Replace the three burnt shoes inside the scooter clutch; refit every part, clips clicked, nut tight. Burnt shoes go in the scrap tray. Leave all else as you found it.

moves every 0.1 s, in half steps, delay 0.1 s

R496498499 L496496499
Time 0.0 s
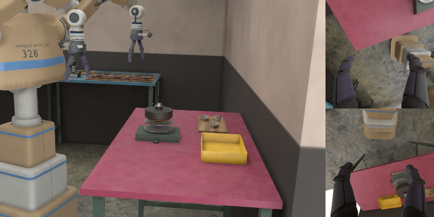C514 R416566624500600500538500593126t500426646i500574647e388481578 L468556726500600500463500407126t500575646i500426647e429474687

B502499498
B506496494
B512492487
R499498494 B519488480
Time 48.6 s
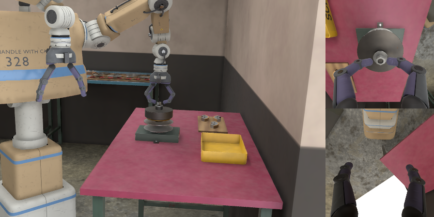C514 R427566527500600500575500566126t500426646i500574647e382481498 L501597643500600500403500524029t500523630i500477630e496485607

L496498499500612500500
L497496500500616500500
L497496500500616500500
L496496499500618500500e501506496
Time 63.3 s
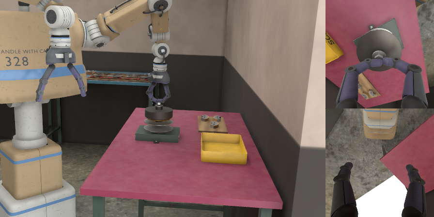C514 R427566527500600500575500566126t500426646i500574647e382481498 L500597643500600500412500547000t500513630i500498626e497486606

hold
L501496498e497496500
L501492498e494492501
L501490498
L500490497
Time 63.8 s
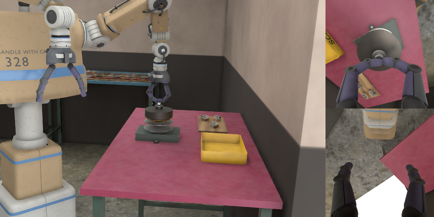C514 R427566527500600500575500566126t500426646i500574647e382481498 L500596643500600500412500547000t500514631i500497628e496484607

L500492497i500501500
Lt500495496
Lt500492496i500504499
Li500504498
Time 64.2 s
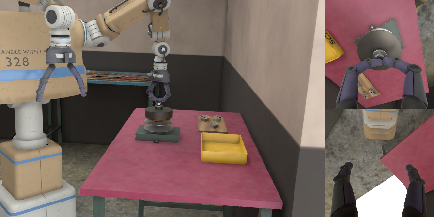C514 R427566527500600500575500566126t500426646i500574647e382481498 L500595643500600500412500547000t500513631i500499627e495484606

L497496500500500500500t500491495i500505498
Lt500490495i500505498
Li500506497
Lt500490494i500507496
Lt500489493i500508495
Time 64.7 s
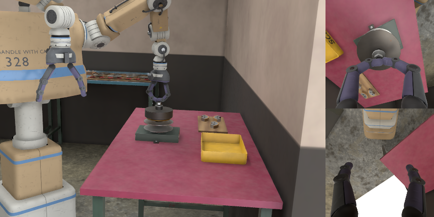C514 R427566527500600500575500566126t500426646i500574647e382481498 L500595643499600500411499546000t500512631i500500628e495484606

L497496500500500500500t500492495i500505498
Lt500496498i500500501
Li500499501
hold
L497496500500500500500
hold
Li500501500
L497498500
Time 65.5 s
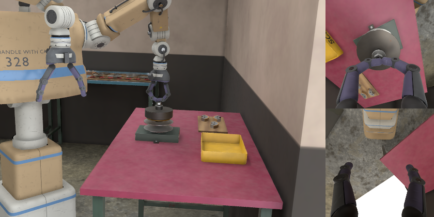C514 R427566527500600500575500566126t500426646i500574647e382481498 L500595643499600500411499546000t500511631i500498629e495484606

hold
Lt500499498i500497501
Lt500506500i500488502
Lt500511500i500481502
Lt500511501i500483501
Lt500506500i500489500
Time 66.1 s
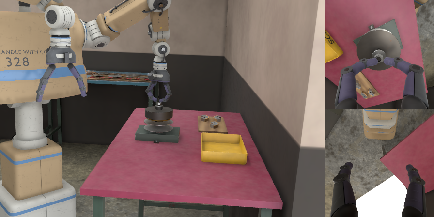C514 R427566527500600500575500566126t500426646i500574647e382481498 L500595643499600500411499546022t500521631i500483631e495484606

Lt500502499i500494500
Li500498500
hold
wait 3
L500498497500548497500
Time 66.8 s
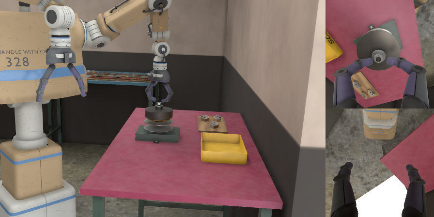C514 R427566527500600500575500566126t500426646i500574647e382481498 L500595643499600500411499546029t500523630i500477631e495484606

L503498497500592497500
L501498498500610500500
L498498499500612500500
L496500499500614500500e503506497
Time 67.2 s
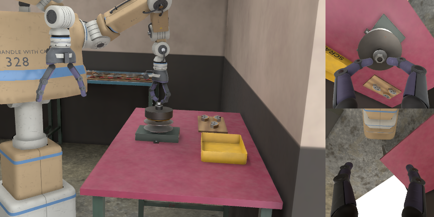C514 R427566527500600500575500566126t500426646i500574647e382481498 L501595643500600500454500589029t500523630i500477631e496486605

L496498499500612500500
L494498501500612500500
L494498501500612500500
L496498502500612500500
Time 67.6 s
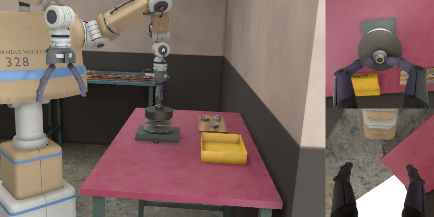C514 R427566527500600500575500566126t500426646i500574647e382481498 L500596643500600500541500591029t500523630i500477631e497487604

L497498500500612500500
L496500502500614500500e503506500
L496500502498610499500
L496498502498612499500
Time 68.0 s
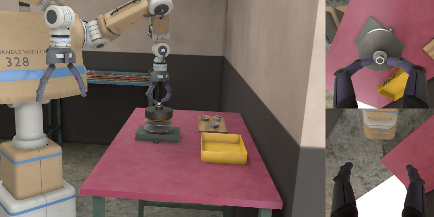C514 R427566527500600500575500566126t500426646i500574647e382481498 L500596643500600500591500542029t500523630i500477631e497488604

L496498502500614500500
L497498500501614498500
L499498502501612498500
L497498503500610500500e503506500
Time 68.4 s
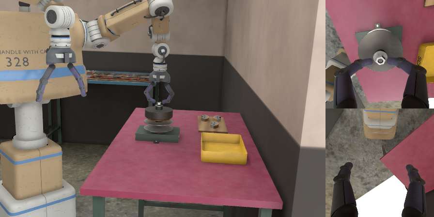C514 R427566527500600500575500566126t500426646i500574647e382481498 L500597643500600500593500463029t500523630i500477631e498491602

L497498503500610500500
L497498500500614500500
L497498500500612500500
L497498500500610500500
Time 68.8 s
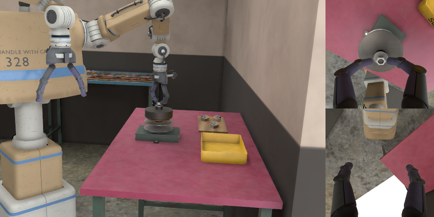C514 R427566527500600500575500566126t500426646i500574647e382481498 L500597643500600500528500404029t500523630i500477631e498492601

L499500502500612500500e503506500
L499500502500612500500
L498498499500612500500
L498498499500610500500
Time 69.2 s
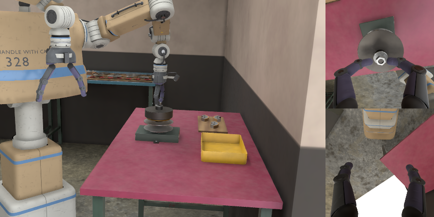C514 R427566527500600500575500566126t500426646i500574647e382481498 L501597643500600501450500413029t500523630i500477631e499494601

L498498499500604500500t500494500i500505500
L497498500500568500500
Li500505500
Lt500502500i500505500
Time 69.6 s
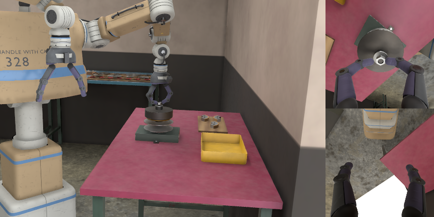C514 R427566527500600500575500566126t500426646i500574647e382481498 L501598643500600501415500448020t500518631i500482631e499495600

L499496502498500499500i500505500
Li500505500
Li500505500
Li500503500
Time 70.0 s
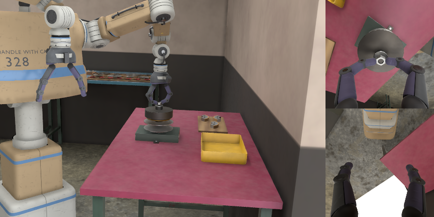C514 R427566527500600500575500566126t500426646i500574647e382481498 L501597643500600500415500448018t500521631i500487631e499495600

Lt500494497i500507495
Lt500489495i500514491
Lt500486493i500519487
hold
Lt500487493i500520487
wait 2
L494496501500454500500e497494503
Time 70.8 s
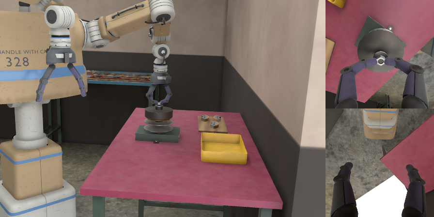C514 R427566527500600500575500566126t500426646i500574647e382481498 L501598643500600500415500448014t500517630i500488630e499495600

L494496501500406500500
L494496501499386502500
L494496501500386500500
L496496499500382500500e498490506
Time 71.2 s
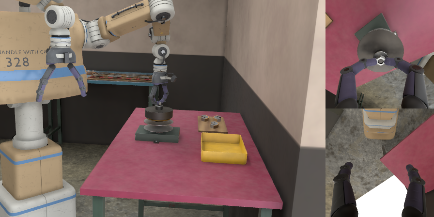C514 R427566527500600500575500566126t500426646i500574647e381481498 L501598643500600500462500408014t500517630i500488630e499494601

L497496500500382500500
L497496500500384500500
L497496500500384500500
L497496500500384500500
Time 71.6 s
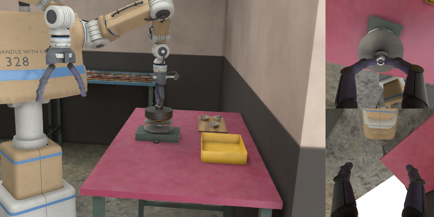C514 R427566527500600500575500566126t500426646i500574647e382481498 L500597643500600500543500410014t500517630i500487630e499492602

L497496500500382500500e496492505
L497496500501384498500
L497496500501384498500
L499496502500386500500
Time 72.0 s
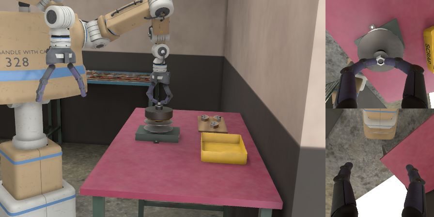C514 R427566527500600500575500566126t500426646i500574647e382481498 L500597643500600500596500471014t500517630i500487630e498490603

L499498502500382500500e499492507
L499498502500382500500
L499496502500382500500
L499496502500382500500
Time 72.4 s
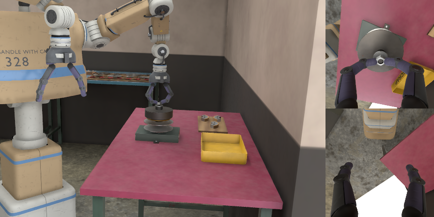C514 R427566527500600500575500566126t500426646i500574647e382481498 L500597642500600500585500553014t500517630i500487631e498489604

L499496502500386500500
L497496503500384500500e496492505
L497496503500382500500
L497496503500384500500
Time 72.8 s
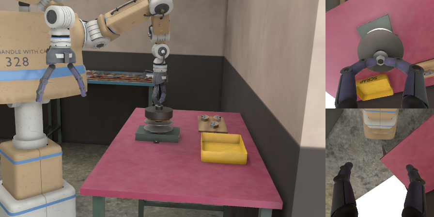C514 R427566527500600500575500566126t500426646i500574647e382481498 L500597642500600500518500598014t500517630i500487631e497487605

L497496503500384500500
L497498503500382500500e499492507
L497498503500382500500
L497496503500386500500
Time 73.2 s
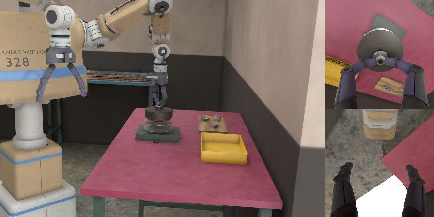C514 R427566527500600500575500566126t500426646i500574647e382481498 L501597643500600500438500579014t500517630i500487631e497486606

L497496503500392500500
L496496502500430500500
L496496502500474500500
hold
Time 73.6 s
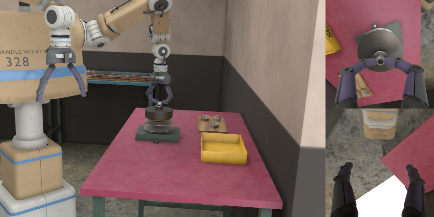C514 R427566527500600500575500566126t500426646i500574647e382481498 L501597643500600500404500528014t500517630i500487631e496485607

hold
Lt500491495i500516491
Lt500497498i500506497
Lt500501500i500499500
Lt500503500i500497500
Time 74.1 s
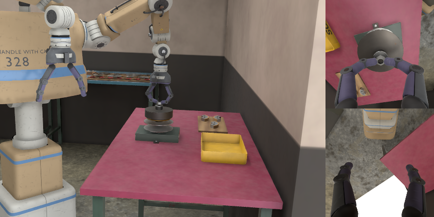C514 R427566527500600500575500566126t500426646i500574647e382481498 L501597643500600500404500529014t500518630i500487631e496485607

Lt500505500i500496500
Lt500508500i500491499
Lt500504500
Lt500501500i500495499
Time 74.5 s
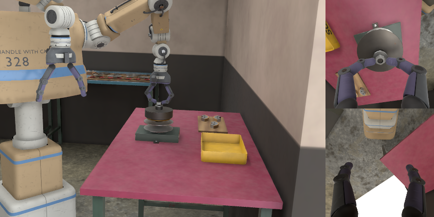C514 R427566527500600500575500566126t500426646i500574647e382481498 L501597643500600500404500529030t500525630i500479630e496485607

Lt500498500i500499500
hold
L497498500500506500500
L496498499500542500500
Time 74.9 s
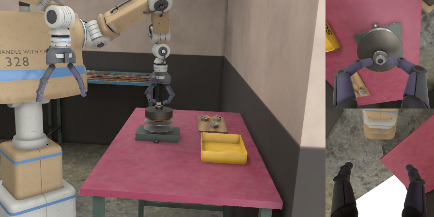C514 R427566527500600500575500566126t500426646i500574647e382481498 L501597643500600500405500530029t500523630i500477630e496485607

L496496499500584500500e500502497
L496496499500606500500
L496496499500608500500
L496496502500608500500
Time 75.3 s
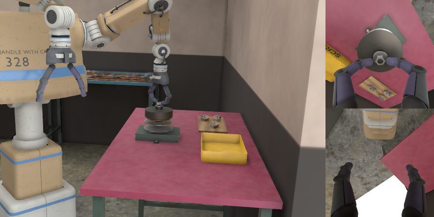C514 R427566527500600500575500566126t500426646i500574647e382481498 L501597643500600500452500588029t500523630i500478630e497486606

L497496500500608500500
L496498499500610500500e503506497
L496498499500608500500
L494498501500610500500
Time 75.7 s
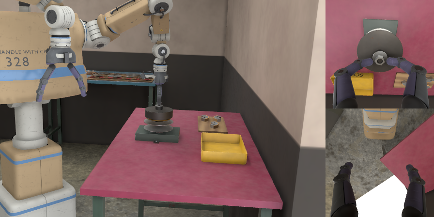C514 R427566527500600500575500566126t500426646i500574647e382481498 L500597643500600500520500598029t500523630i500478630e497487605

L496496502500608500500
L496496502500608500500
L496496502500608500500e501504498
L496496502500608500500
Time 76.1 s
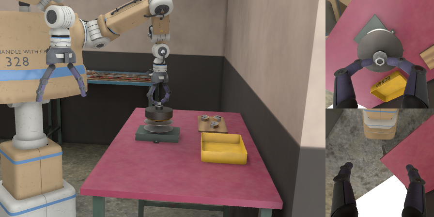C514 R427566527500600500575500566126t500426646i500574647e382481498 L500597643500600500583500556029t500523630i500478630e498489604

L496496502500610500500t500495500i500505500
L496498502500610500500
L497498500498604499500i500505500
L497496500498566499500t500500501i500505500
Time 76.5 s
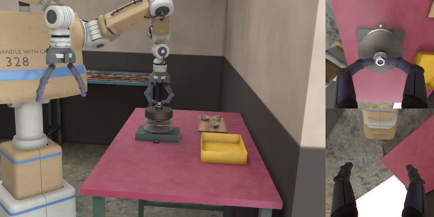C514 R427566527500600500575500566126t500426646i500574647e382481498 L500597643500600500598500482020t500519630i500482630e498490603

Lt500503500i500505500
L497498500500504500500i500505500
L497498500i500505500
Lt500498500i500501500
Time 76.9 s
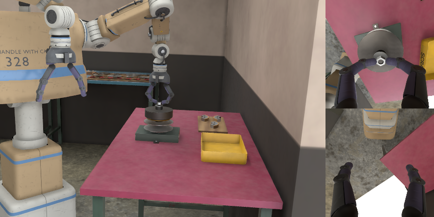C514 R427566527500600500575500566126t500426646i500574647e382481498 L500597643500600500596500471018t500521630i500487631e498491603

L498496499500478500500t500493498i500507496
L498496499500436500500t500489495i500514491e496492505
L498496499500400500500t500487493i500518487
L497496500500386500500t500489494
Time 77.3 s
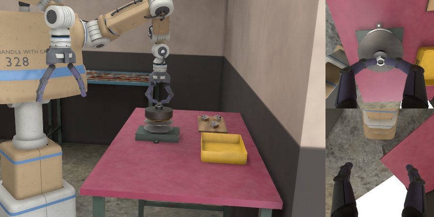C514 R427566527500600500575500566126t500426646i500574647e382481498 L500597643500600500599500511014t500517629i500487630e498489604

L498496499500386500500t500488494i500520488
L498498499501386498500
L500498500501382498500e497492503
L500496500500386500500
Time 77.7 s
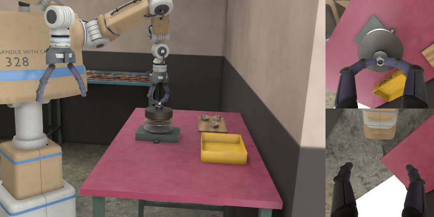C514 R427566527500600500575500566126t500426646i500574647e382481498 L500597643500600500559500581014t500517629i500487630e497488604

L499496502500386500500
L499496502500384500500
L500496503500384500500
L500496503500386500500e496492507
